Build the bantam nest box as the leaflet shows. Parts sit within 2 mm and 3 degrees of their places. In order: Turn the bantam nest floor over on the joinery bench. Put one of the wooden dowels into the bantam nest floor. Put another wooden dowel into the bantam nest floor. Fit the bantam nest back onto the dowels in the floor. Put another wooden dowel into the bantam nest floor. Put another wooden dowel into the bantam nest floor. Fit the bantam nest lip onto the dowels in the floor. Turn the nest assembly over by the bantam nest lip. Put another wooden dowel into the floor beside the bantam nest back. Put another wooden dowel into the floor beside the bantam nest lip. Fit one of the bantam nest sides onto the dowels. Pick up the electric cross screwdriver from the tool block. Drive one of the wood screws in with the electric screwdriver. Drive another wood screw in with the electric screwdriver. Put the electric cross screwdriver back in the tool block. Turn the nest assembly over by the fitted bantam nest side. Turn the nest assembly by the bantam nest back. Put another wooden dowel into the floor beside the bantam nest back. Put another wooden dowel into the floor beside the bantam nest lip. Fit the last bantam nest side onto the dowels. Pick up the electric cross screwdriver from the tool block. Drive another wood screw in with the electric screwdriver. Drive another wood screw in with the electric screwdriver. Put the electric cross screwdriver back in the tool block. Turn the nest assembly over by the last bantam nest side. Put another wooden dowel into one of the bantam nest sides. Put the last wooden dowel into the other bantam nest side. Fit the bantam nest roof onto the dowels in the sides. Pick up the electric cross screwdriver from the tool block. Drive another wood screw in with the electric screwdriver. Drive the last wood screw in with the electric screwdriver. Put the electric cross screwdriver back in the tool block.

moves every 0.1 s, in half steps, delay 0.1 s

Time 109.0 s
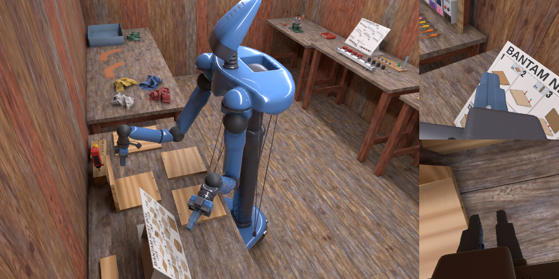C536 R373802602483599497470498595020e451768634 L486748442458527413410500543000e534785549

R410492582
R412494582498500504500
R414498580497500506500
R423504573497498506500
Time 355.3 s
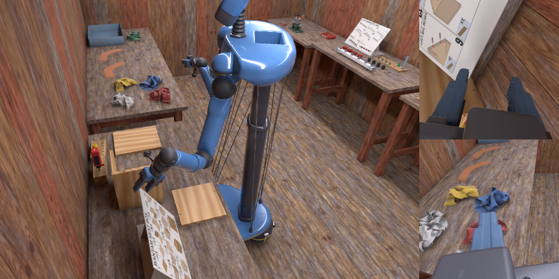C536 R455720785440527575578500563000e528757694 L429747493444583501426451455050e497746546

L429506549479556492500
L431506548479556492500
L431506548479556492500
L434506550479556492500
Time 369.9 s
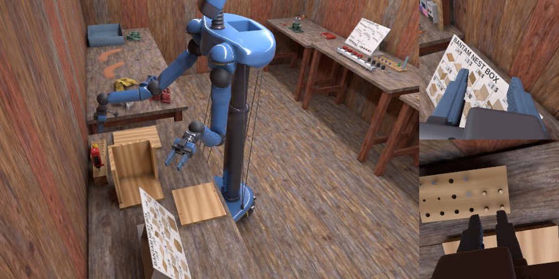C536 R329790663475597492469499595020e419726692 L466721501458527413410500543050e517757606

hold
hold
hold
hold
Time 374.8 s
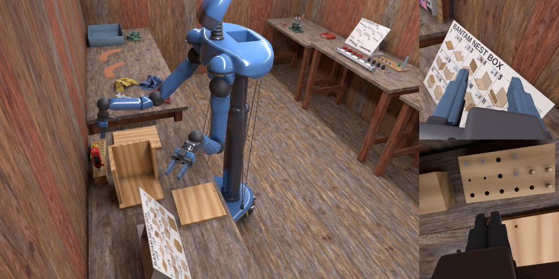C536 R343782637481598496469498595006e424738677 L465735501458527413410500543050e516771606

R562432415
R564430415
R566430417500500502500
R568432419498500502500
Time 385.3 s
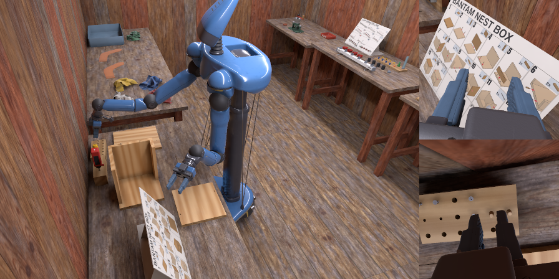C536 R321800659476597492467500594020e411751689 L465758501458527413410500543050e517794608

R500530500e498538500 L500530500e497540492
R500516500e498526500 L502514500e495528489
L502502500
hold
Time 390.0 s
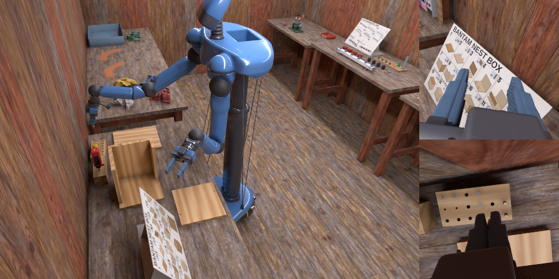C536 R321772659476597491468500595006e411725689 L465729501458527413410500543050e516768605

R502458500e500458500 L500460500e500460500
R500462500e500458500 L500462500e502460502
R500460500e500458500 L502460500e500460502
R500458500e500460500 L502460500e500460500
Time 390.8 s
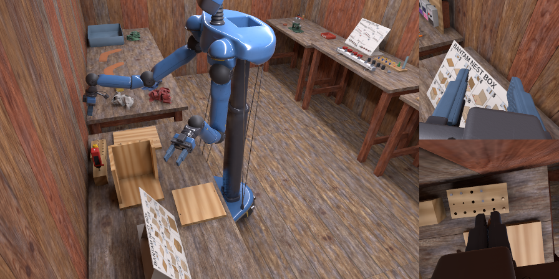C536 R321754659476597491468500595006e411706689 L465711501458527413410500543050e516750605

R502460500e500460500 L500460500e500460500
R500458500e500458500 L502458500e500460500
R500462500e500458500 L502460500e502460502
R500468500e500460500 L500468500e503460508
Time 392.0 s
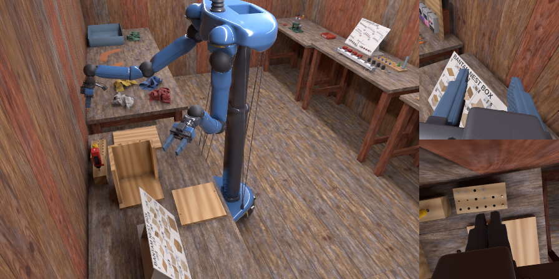C536 R321742659476597491468500595006e411693689 L465700501458527413410500543050e516736606

R551490464
R570490450
R581488441
R590486436
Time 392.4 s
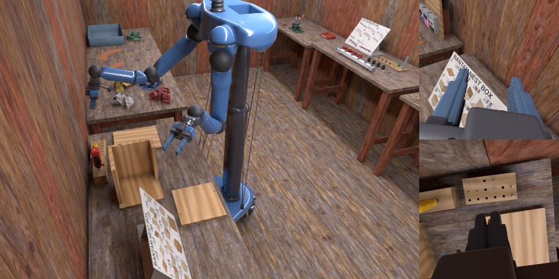C536 R335740648475596491468500595006e421704685 L465700501458527413410500543050e516736606

R595486431
R597490429
R597490429
R597492429
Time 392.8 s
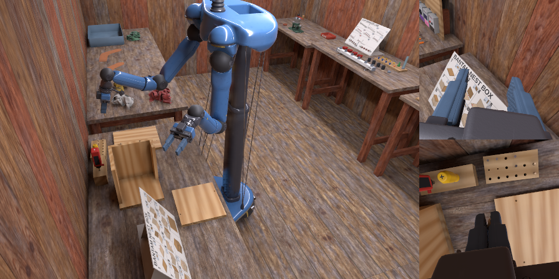C536 R357737633475596491468500595006e433712679 L465700501458527413410500543050e516736606

R599494427
R599494429
R599496429
R597500429
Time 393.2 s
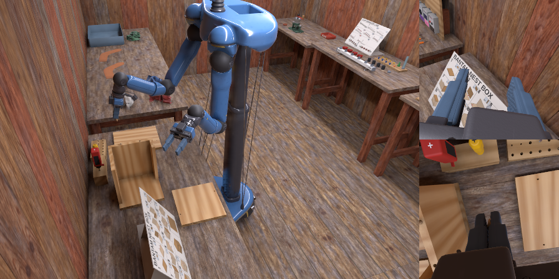C536 R379736617475597491468500595006e444716672 L465700501458527413410500543050e516736606

R595502429500498498500
R590506432
R586514439500500500500
R573520448
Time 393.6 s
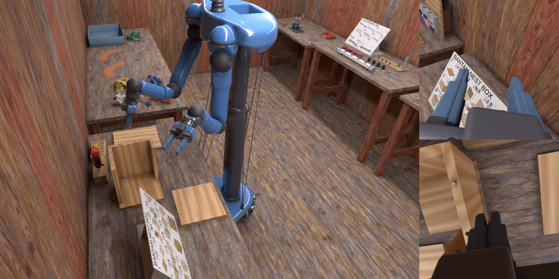C536 R399738602476597492468500595006e453717666 L465700501458527413410500543050e516736606

R557526458
R535534474
R518540488
R504538496
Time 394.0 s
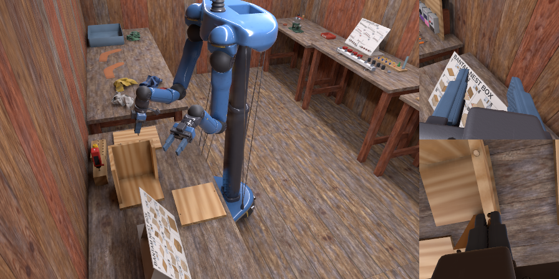C536 R408745595476597492468500595006e458718665 L466700501458527413410500543050e516736606

R502532500
R500518500
R500506500
hold
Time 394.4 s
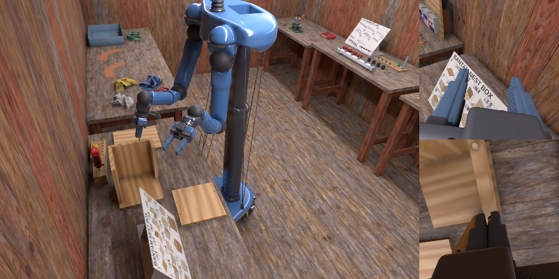C536 R408750595476597491468500595006e459719667 L465699501458527413410500543050e516736606

hold
R500504500
R502510500
R502514500
R500514500
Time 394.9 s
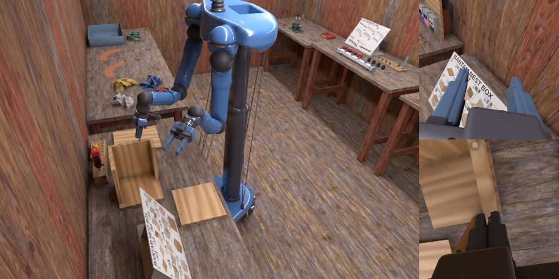C536 R408751595476597491468500595006e459720667 L465699501458527413410500543050e516736606

R500508500
hold
hold
R502510500
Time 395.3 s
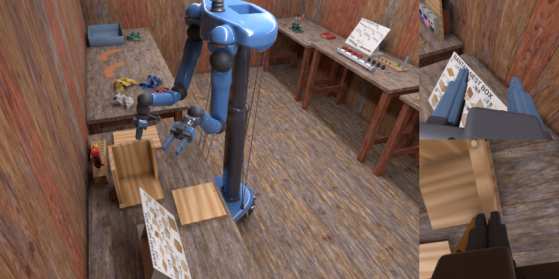C536 R408753595476597491468500595006e459720667 L465699501458527413410500543050e516736606

R502516500
R502510500
R502502500502500498510
R502500500502500498508
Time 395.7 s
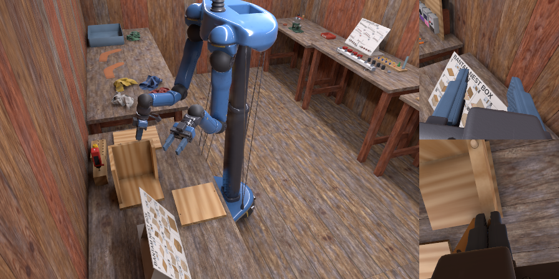C536 R408753595475596491468500595006e459720667 L465699502458527413410500543050e516736606

hold
hold
hold
R502486502
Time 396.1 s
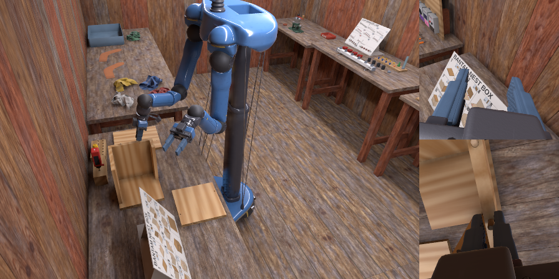C536 R408754595476597492468500595014e459720667 L465700501458527413410500543050e516736606

R504476502
R502480500
R500490500
R500496500
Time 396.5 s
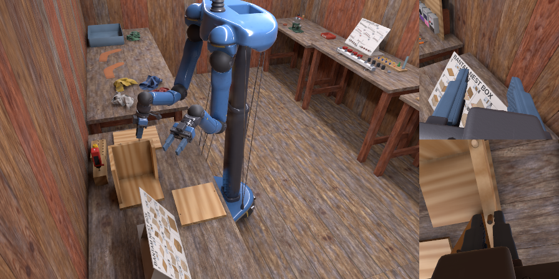C536 R409750595476597492468500595014e459719667 L465699501458527413410500543050e516736606

hold
R500498500500500500486
hold
R500500500
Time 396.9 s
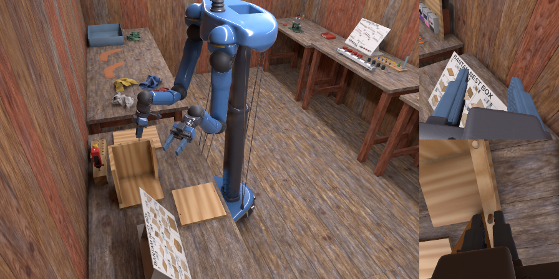C536 R409749595476597492468500595010e459719666 L465699501458527413410500543050e516736606

hold
R500502500
R500514500
R502526500
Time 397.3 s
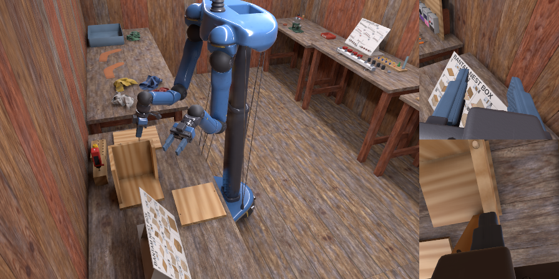C536 R409750595476597492468500595000e459719666 L465699501458527413410500543050e516736606

R502530502
R500538502
R500544502
R500550502
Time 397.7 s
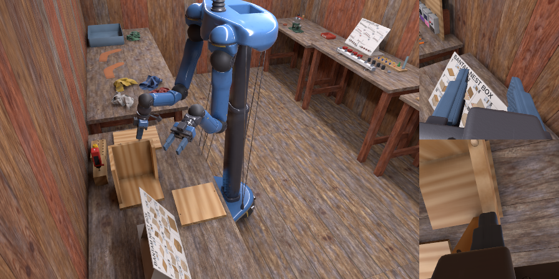C536 R409753595475596491468501595000e460720667 L466699502458527413410500543050e516736606

R500554502
R500552502
R500552502
R500550502
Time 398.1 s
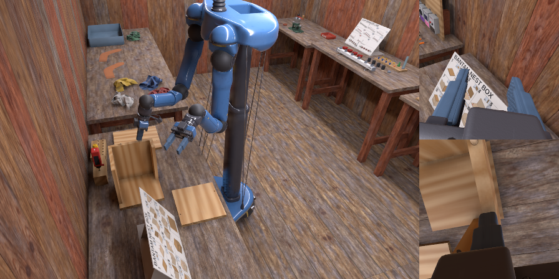C536 R409755595474596490468501595000e460720668 L467699502458526413410500543050e516736607

hold
hold
R500530502 L486526502501508488530
R500510502502498496540 L479552512503516474500
R500490502502498496540 L475568521504524464500
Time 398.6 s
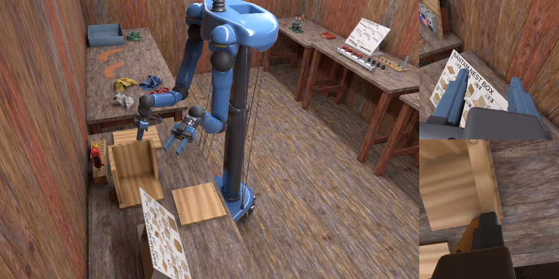C536 R409755595475596491468500595000e460721668 L464705504456531416413508549050e517737608

R500472502502496496540 L476576531505528460500
R511464511500482496540 L479582538505532458500
R521474525501466494540 L483586542505536456500
R528488535503458492540 L485588543505538456500
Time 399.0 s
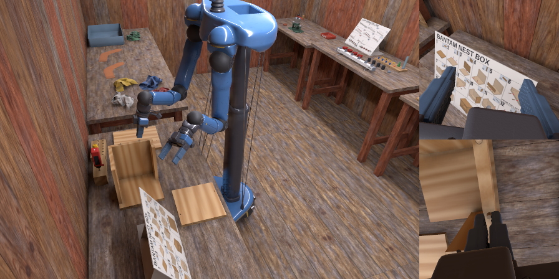C536 R411749598479597489455500589022e460721669 L459723511450550429434531568080e519736613

R531500542503454490540 L483592542505538458500
R535510546503454490540 L483592540503540458500
R535518546505454491529 L485590541503542460500
R533530544505454493500 L489590541505542460500
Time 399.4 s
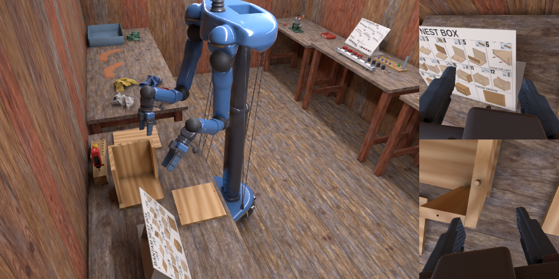C536 R418751608491599486426502568079e462726678 L456743520449567446470545584080e521736616

R529542542505454493500 L491590541504542462500
R526560535509456495500 L493586541504544464500
R523574531508458497500 L495588544504546464500
R519586528508458497500 L495586542504546464500
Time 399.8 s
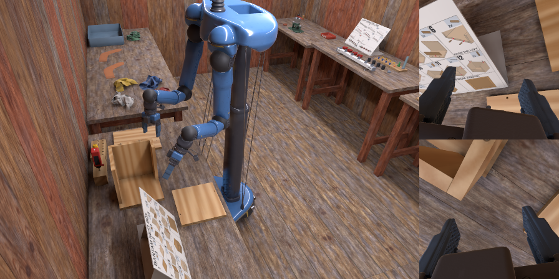C536 R424764616499599490408503539080e466730685 L454763530456583465513545588080e521736615

R517594526510458497500 L497586542504546466500
R515596524508458499500 L499584542506546466500
R515594524506460501500 L501582542506546468500
R515590524504462502500 L503580543505548470500
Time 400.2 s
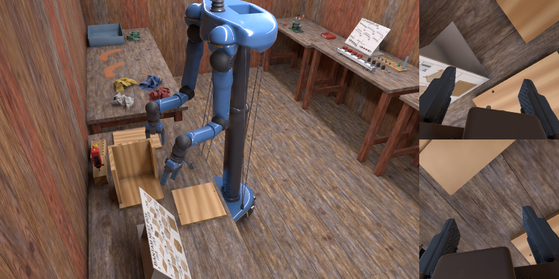C536 R428785621502600497400502508080e470732691 L454782539469593482554533578080e520736613

R516582522504464502500 L505580543506548468500
R514574520504468502500 L505578541505548470500
R512564518502472502500 L506574539507548473500
R510552515502476500500 L508566535507542475500
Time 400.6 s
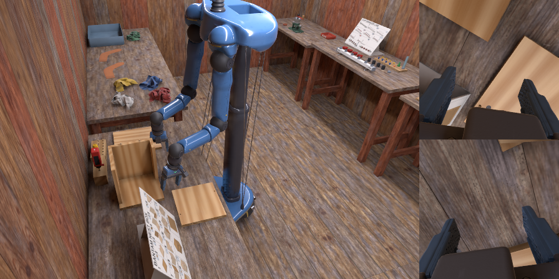C536 R431802626501600499402501483080e472733694 L455800548487599495584514552080e517736609

R509542513502480500500 L506554531505536478500
R505534509500486502500 L505542525504530484500
R505526509500490502500 L504530519503520488500
R504514504500494500500 L503516508503510494500
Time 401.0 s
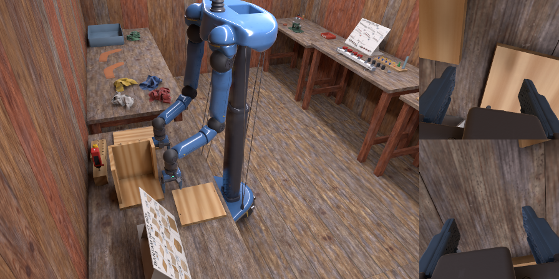C536 R432810628500600501404501471080e473734695 L456810554500600500595500532080e514736607

hold
R500498500
hold
hold
L500498502 B499503500
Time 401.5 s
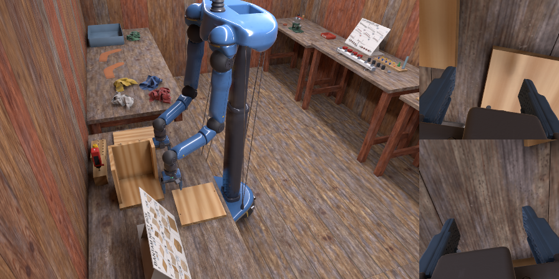C536 R433810628501600500405501470080e473734695 L456810554501600500595499530080e514736607

B496509500
B492515500
B489521500
B486526501
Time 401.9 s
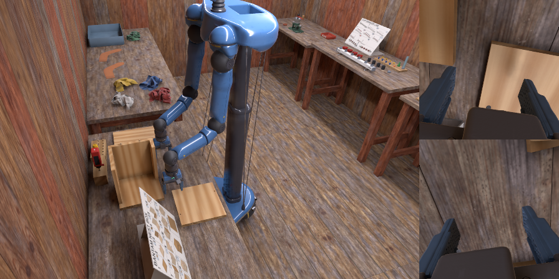C536 R436811625501600500405501470080e478734690 L459810551501600500595499531080e519736602

B484531501
B482534501
B480537500
B479539500
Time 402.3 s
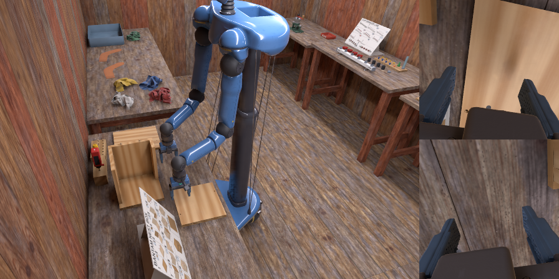C536 R448810613501600500405501470080e490734678 L472810539500600500595499531080e531736590

B479541501
B479541501
B479540501
B480539501
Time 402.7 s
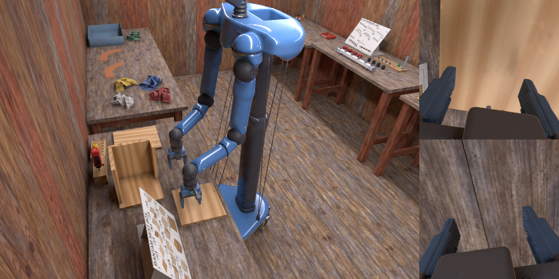C536 R463810599501600500405501469080e505734664 L487810525500600500595500531080e546736576

B481537501
B483533500
B485529500
B487524500
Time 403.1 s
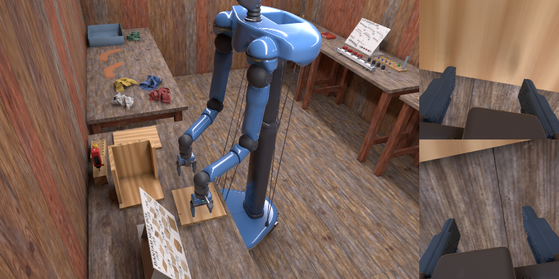C536 R476810586500600501405501469080e517734652 L500810512500600500595500531080e559736564

B489519501
B493514501
B496508500
L498500502
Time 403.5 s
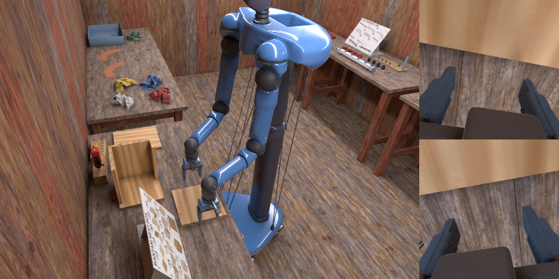C536 R483810580500600501405501469080e522734647 L507810506500600500595500531080e564736559

hold
hold
hold
hold
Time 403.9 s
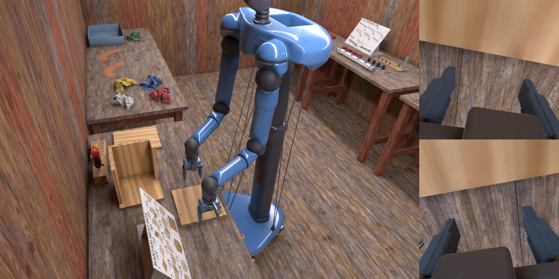C536 R482810580501600500405501469080e522734647 L506810507500600500595499531080e564736559

hold
R507520489 L504524500
R512542481500500502500 L504546502500502500500
R510546483 L500550504
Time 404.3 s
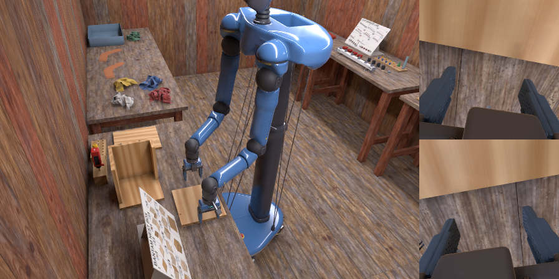C536 R484814579500600500405500469080e522733644 L507814507501600500595499531080e564736559

R507542489 L498542504
R505526489 L497524508
R506512487 L496510514500500502500
R506502485 L496502518
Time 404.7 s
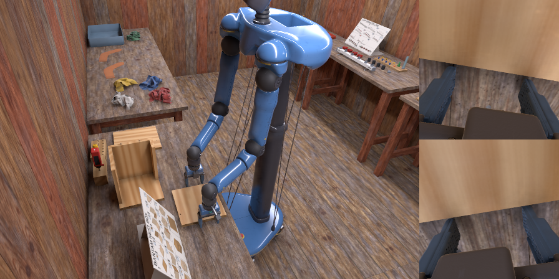C536 R485821576500600500405500469080e520732640 L506822508500600500595499530080e563736558

R506500485 L496498516
R506498485498500500500 L496498514
hold
hold
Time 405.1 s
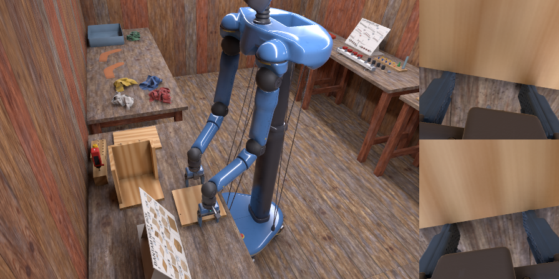C536 R485822575499600502405500470080e520731639 L506822509500600499595500530080e563736559

R504470484 L498470514
R502440484 L497440512
R490422485494498503500 L486426514503498504500
R477416491491498507500 L473422521501498510500
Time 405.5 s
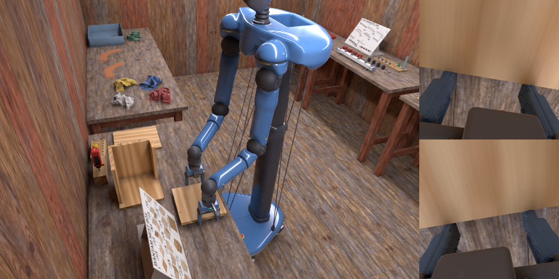C536 R485814575499600502405500470080e522733642 L506814509500600498595500530080e565736561

R462410495491498511500 L459416525500498514500
R452406498490498515500 L448414528500498516500
R446406499488498517500 L442412529500498518500
R446406499488498517500 L442412529500500518500
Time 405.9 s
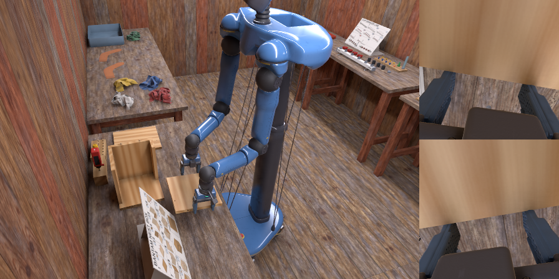C536 R476796578489599499405489470080e523734647 L497795511491599494595511530080e567736562

R446404499490498517500 L442410529500500520500
R448404500490498517500 L444410529500500520500
R448404500488498517500 L442410529500500518500
R447404502488498515500 L442410531500500518500
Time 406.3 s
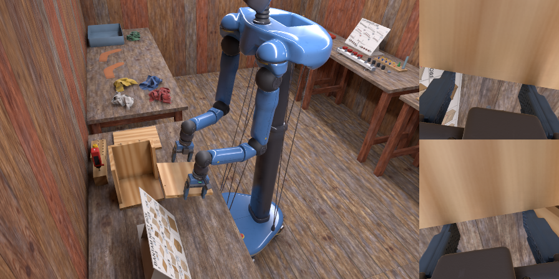C536 R465779580478597495407477470080e522734648 L486778514479597491593523530080e565736561

R447406502490498515500 L440410531500500520500
R445408501490498515500 L438414531500502518500
R439416503491498511500 L430420532502502514500
R431426506 L423430535
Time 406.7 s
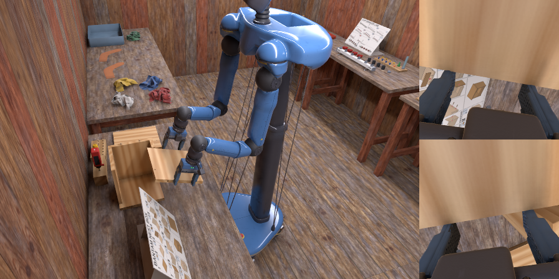C536 R452760584466594491411465470080e519733647 L474759518468594487589535530080e559736559

R422444509497498496500 L415446538506500499500
R414460512499498490500 L406464541507500493500
R412474513500498484500 L402478542510502487500
R411486515501498478500 L404488545512502483500
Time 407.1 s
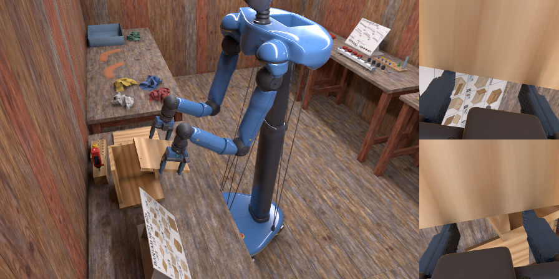C536 R432748589469595493410469469080e502727640 L454748523471595487590531531080e535729553

R412490513501498476500 L406492545512500481500
R416492514503498478500 L408494543512500481500
R422492512502500480500 L412494542512502481500
R428492509502500480500 L419492538510500483500
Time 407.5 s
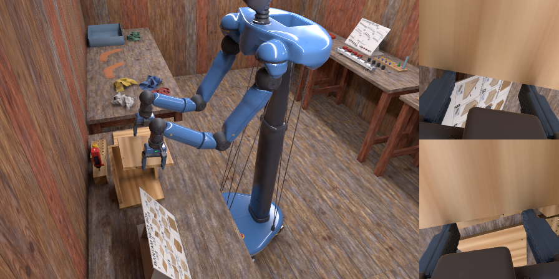C536 R411748595486599498407486467080e482714635 L434748530488599494593514533080e512716551

R437492506500500482500 L427492535510500487500
R447498504500500486500 L438498533509500489500
R470512498497500492500 L460510527509500493500
R491520493497500496500 L481520522
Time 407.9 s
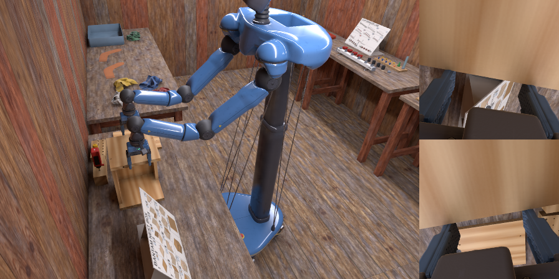C536 R397749599499600502406499466080e469700633 L420749534500600498594500534080e498701550

R503514488 L494514517
hold
hold
hold
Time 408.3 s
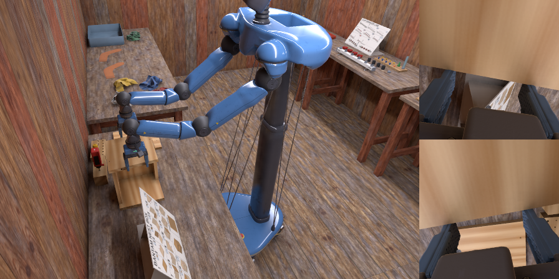C536 R396752600500600502406500466080e468700634 L420752534501600499594500534080e497700550

hold
R504494486
R506492487 L496494516
R515494492493502505500 L506496519501500506500
